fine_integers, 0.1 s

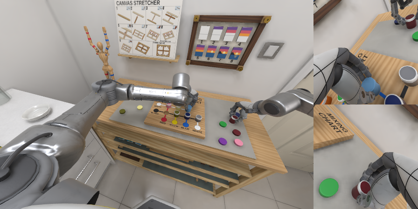R 673 -289 48, 2 1 -100, 97 26 2, 27, tips 15 26 134, 26 70 136, 7 70 135, -11 45 61. L 666 -22 74, 2 -1 -100, -86 50 -2, 31, tips 14 -24 134, 26 -71 136, 7 -72 135, -11 -47 60. Base. Camera 136 24 529, 71 22 -67, 30 -95 0
67252,-28862,4847,19087,24852,274,2748,1460,2645,13412,2600,7026,13563,694,7000,13532,-1059,4550,6078,66646,-2208,7358,-15571,27127,-267,3111,1424,-2430,13425,2600,-7102,13566,718,-7220,13512,-1074,-4695,6030,0,0,0

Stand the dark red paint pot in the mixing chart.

67276,-28808,5165,19088,24856,271,1270,1461,3746,13205,2525,6511,13446,652,6576,13329,-1159,4623,6012,66676,-2157,7289,-15630,27093,-258,1629,1423,-3277,13276,2543,-6606,13428,710,-6890,13386,-1072,-4624,6064,3,9,4
